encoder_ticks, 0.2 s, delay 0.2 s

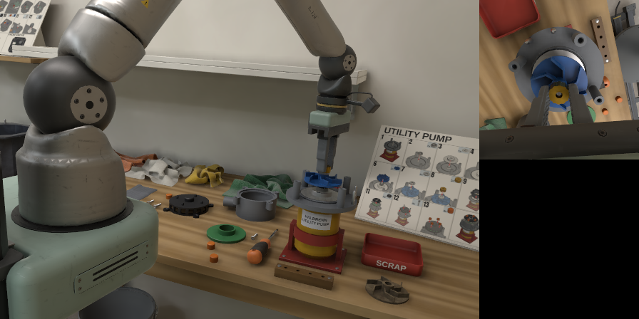R joints 14 34 -13 100 10 47 65, 525 -213 222, 0 0 -100, -99 11 0, 24. Torso joints 582. Base. Camera -325 -480 448, 84 48 -25, 51 -86 7
2205,2440,1899,3184,2161,2580,2784,24,582,0,0,2048

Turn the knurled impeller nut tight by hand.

2103,2460,1756,3184,2275,2600,3321,0,582,0,0,2048
